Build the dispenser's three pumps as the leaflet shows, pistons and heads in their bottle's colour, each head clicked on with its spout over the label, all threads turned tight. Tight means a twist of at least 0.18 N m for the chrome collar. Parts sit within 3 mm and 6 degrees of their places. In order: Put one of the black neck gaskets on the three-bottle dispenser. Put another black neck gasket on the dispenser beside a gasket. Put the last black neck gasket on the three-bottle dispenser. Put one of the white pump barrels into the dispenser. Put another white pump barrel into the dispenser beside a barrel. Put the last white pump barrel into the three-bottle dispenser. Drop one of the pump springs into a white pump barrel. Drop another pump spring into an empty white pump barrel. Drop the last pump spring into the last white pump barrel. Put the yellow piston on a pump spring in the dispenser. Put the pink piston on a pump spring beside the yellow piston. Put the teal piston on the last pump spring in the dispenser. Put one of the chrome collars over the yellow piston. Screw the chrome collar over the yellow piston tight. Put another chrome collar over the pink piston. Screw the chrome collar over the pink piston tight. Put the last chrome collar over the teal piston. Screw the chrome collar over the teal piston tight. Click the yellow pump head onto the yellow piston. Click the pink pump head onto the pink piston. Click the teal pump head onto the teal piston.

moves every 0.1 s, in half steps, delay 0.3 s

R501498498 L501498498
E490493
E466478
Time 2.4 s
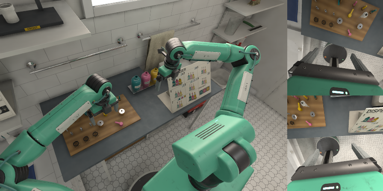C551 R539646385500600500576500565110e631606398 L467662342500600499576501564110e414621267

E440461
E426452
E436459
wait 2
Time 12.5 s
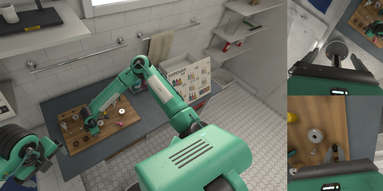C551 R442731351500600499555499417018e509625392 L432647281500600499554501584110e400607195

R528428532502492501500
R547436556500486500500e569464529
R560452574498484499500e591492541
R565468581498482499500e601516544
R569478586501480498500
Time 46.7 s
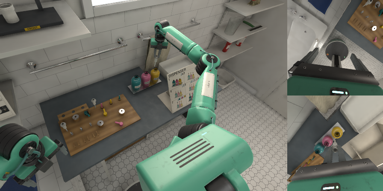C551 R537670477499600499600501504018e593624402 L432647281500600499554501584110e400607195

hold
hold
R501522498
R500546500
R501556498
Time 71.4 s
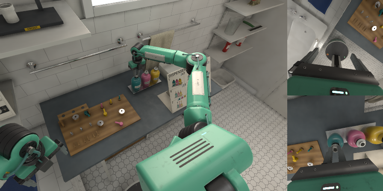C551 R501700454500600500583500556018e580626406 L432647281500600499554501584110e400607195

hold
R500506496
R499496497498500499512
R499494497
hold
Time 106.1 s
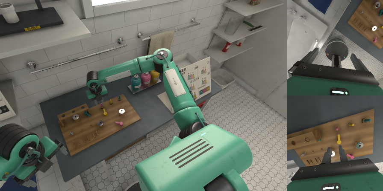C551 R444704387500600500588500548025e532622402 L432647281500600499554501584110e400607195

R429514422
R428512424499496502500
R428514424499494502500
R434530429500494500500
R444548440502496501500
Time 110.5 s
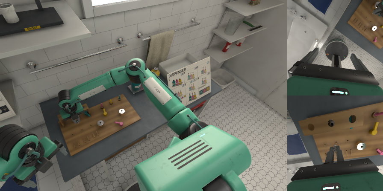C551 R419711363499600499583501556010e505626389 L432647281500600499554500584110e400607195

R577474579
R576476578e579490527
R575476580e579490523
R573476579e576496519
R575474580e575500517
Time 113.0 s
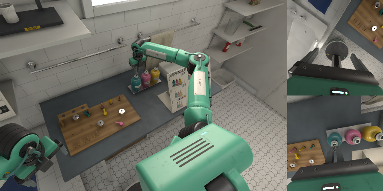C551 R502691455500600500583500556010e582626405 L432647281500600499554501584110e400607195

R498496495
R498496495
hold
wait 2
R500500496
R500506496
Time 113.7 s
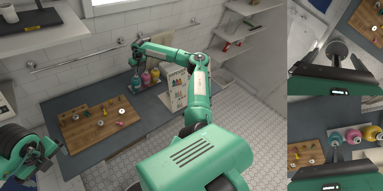C551 R501691454500600501583500556010e581626405 L432647281500600499554501584110e400607195

R501510498
R501510498
R500506500
R498504499
R499500497
R501500494
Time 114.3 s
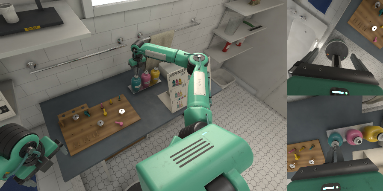C551 R501694454500600501583500556010e581627406 L432647281500600499554501584110e400607195

R503500495
R504500497
hold
R499500497
R499508497
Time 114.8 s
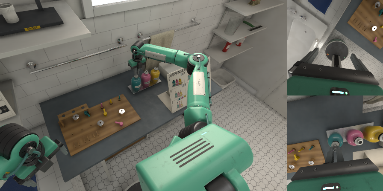C551 R501695454500600501583500556010e581627406 L432647281500600499554501584110e400607195

R499514497
hold
R502510496
hold
hold
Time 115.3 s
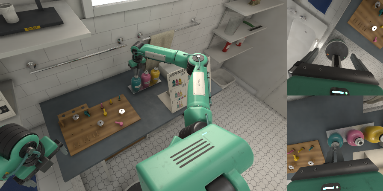C551 R501696454499600501583500556010e581627406 L432647281500600499554501584110e400607195

R502500496
R502490496
R502488496
R504490497
R501494498
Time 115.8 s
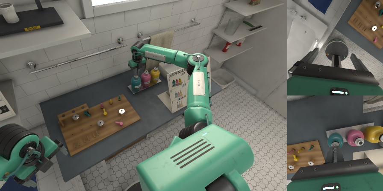C551 R501696454500600501583500556010e581627406 L432647281500600499554501584110e400607195

hold
R499498497
R501500494
R503500495
R505498498
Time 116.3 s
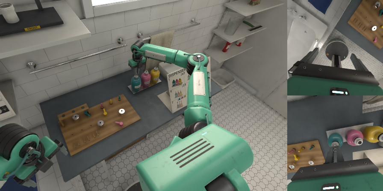C551 R501695454500600500583500556010e581627406 L432647281500600499554501584110e400607195

R503498499
R499500497
R497508496
R499512497
R501510498
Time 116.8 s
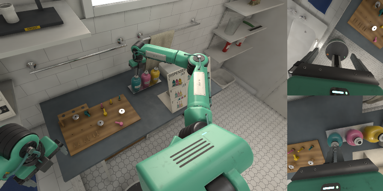C551 R501695454500600500583500556010e581627406 L432647281500600499554501584110e400607195

hold
hold
R501498498e496494500
R501490498e496490500
R502488496
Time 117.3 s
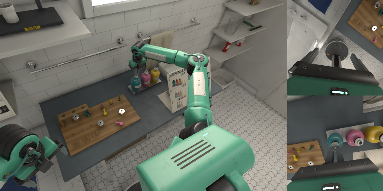C551 R501696454499600501583500556010e581628406 L432647281500600499554501584110e400607195

R503488495
R502494496
R500498500
R499500497
R501498494
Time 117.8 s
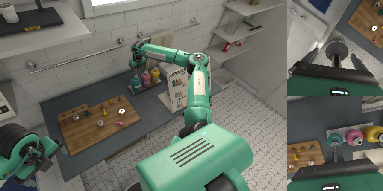C551 R501695454500600501583500556010e581626406 L432647281500600499554501584110e400607195

R503498495
R505498498
R503498499
R499500497
R497506496
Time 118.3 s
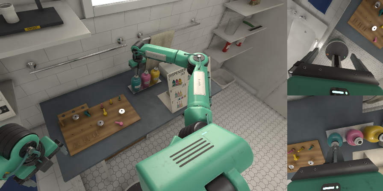C551 R501695454500600501583500556010e581626405 L432647281500600499554501584110e400607195

R499512497
R501508498
R502504496
hold
hold
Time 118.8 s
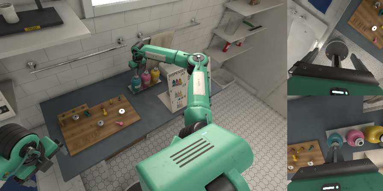C551 R501697454499600500583500556010e581627406 L432647281500600499554501584110e400607195

R502492496
R502484496
R502482496
hold
R499496497
hold
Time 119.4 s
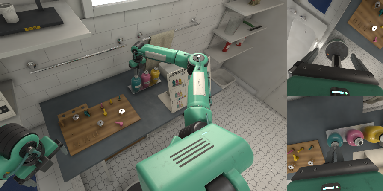C551 R501696454500600500583500556010e581627406 L432647281500600499554501584110e400607195

R499500497
R501498494
R503498495
R504498497
hold
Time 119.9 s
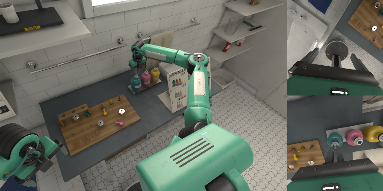C551 R501695454500600500583500556010e581627406 L432647281500600499554501584110e400607195

R501500498
R499508497
R500514496
hold
R502510496
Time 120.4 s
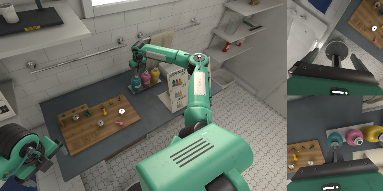C551 R502695454499600501583500556010e582627405 L432647281500600499554501584110e400607195

hold
hold
R502498496
R502490496
R501488498
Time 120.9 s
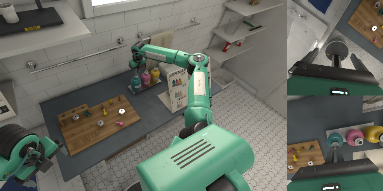C551 R501696454499600501583500556010e581627406 L432647281500600499554501584110e400607195

R499490497
R499494497
R498496499
R499498497
R501500494
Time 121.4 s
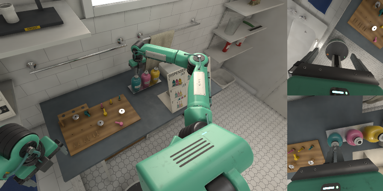C551 R501695454500600500583500556010e581627406 L432647281500600499554501584110e400607195

R503500495
R505498498
R503498499
R499500497
hold
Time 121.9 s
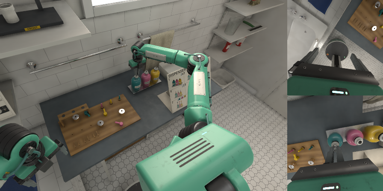C551 R501695454500600501583500556010e581627406 L432647281500600499554501584110e400607195

R499500497
R501506498
R501510498
R502508496
hold
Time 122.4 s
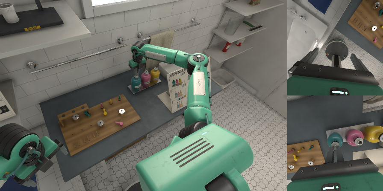C551 R501696454500600501583500556010e581627406 L432647281500600499554501584110e400607195

hold
hold
R499496497
R499496497500500500512
hold
hold
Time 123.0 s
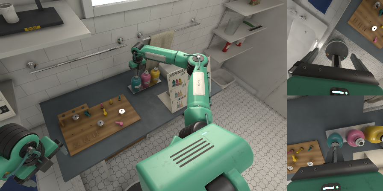C551 R501698454500600501583500556010e581628406 L432647281500600499554501584110e400607195

hold
R500494496
R495474493500504500500
R485458482500510500500
R465474465500520500500e478486502
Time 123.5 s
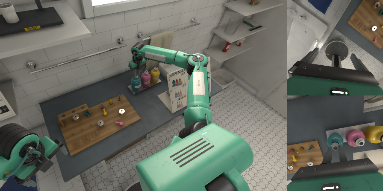C551 R501698454500600500583500556022e581628406 L432647281500600499554501584110e400607195

R448504446500530500500e466488504
R438522438500534500500e459492505
R436528437500536500500e454494504
R438530438500536500500
R438528438499536502500
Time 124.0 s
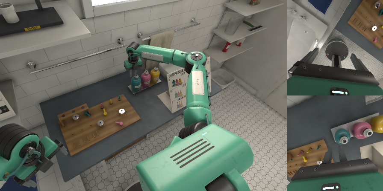C551 R492694446500600500591500540022e578625406 L432647281500600499554501584110e400607195

R438528438499536502500
R438530438500536500500
R436530437502536501500
R436530437502538501500e433500497
R438532438499538502500e429502495
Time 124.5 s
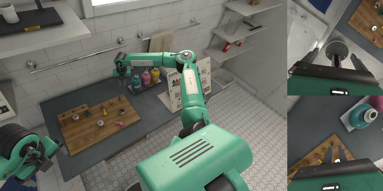C551 R476703430500600500600500508022e566625407 L432647281500600499554501584110e400607195

R443536441499534502500e430506494
R461544458500524500500
R480546478500512500500
R493530492
hold
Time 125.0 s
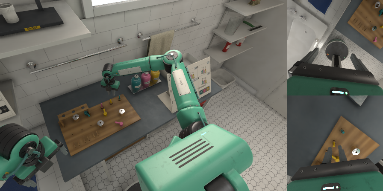C551 R460711415500600500597500477022e549625406 L432647281500600499554501584110e400607195

hold
hold
R501512498
R503528499
R503534499
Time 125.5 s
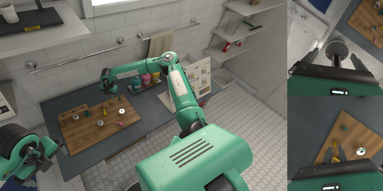C551 R458718412500600500596500472022e545628406 L432647281500600499554501584110e400607195

R501528498
R501516498
hold
hold
R501496498502500501478
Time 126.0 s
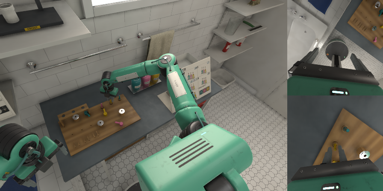C551 R458725413500600499596500472022e543631406 L432647281500600499554501584110e400607195

hold
R501498498500500500500
hold
hold
hold
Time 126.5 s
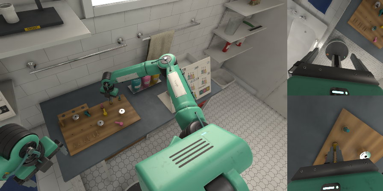C551 R458726413499600500596501472008e543631406 L432647281500600499554501584110e400607195

R501468498
R503434499
R512408507
R524400515500498500500e534458501
R539402528500496500500
R553414541500494500500
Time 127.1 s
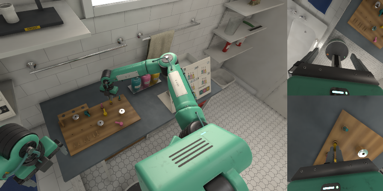C551 R458719413499600500596501472008e545629406 L432647281500600499554501584110e400607195

R568434551500492500500
R577450559500490500500
R582464563501490498500
R582472566501490498500
R584476567501490498500e556502494
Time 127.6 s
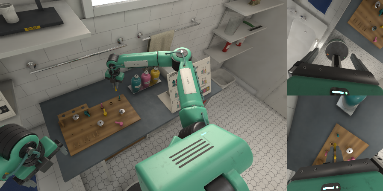C551 R469696422499600500597501477008e561621407 L432647281500600499554501584110e400607195

R585476565500490500500
R585474565500490500500
R585476565501490498500
R584476567501490498500
R585476565501490498500
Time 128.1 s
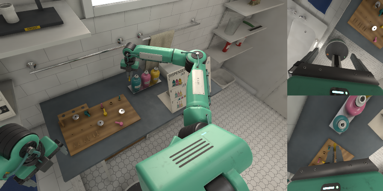C551 R491689440499600500599501486008e579623405 L432647281500600499554501584110e400607195

R585476565501490498500e527500492
R583474564502490501500
R585474565502490501500
R583478564501490498500
R582494563501490498500
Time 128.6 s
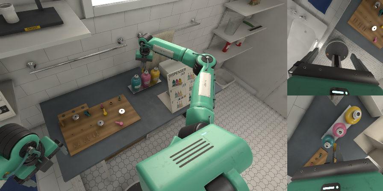C551 R514683459499600500600501496008e590626403 L432647281500600499554501584110e400607195

R572514556501492498500
R547534535
R520544513503498499500
R506530501
R501510498
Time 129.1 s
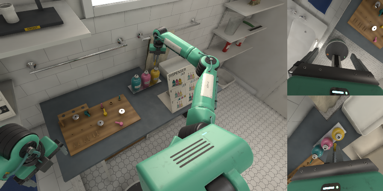C551 R536681477499600500600501505008e594627402 L432647281500600499554501584110e400607195

hold
hold
R500500496
R503504495
R503510495
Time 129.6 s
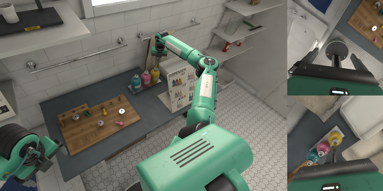C551 R539688479499600501600501506008e594629402 L432647281500600499554501584110e400607195

R502512496
R501514498
R501512498
R500510496
hold
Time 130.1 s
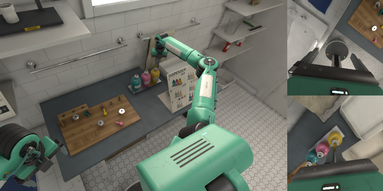C551 R539690479499600501600501506008e594630402 L432647281500600499554501584110e400607195

hold
R502510496
R502518496
R500522496
R500520496
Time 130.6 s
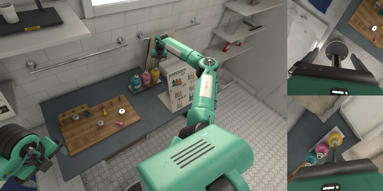C551 R539691479499600502600501506008e594630402 L432647281500600499554501584110e400607195

R500508496
R502500496497500501515
R502498496
hold
hold
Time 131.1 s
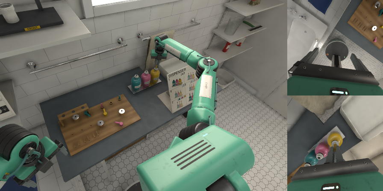C551 R539693479499600502600501506008e594630403 L432647281500600499554501584110e400607195

R500488496
R497468496e493486501
R492448493500498500500
R468454471500494500500
R441474449500490500500
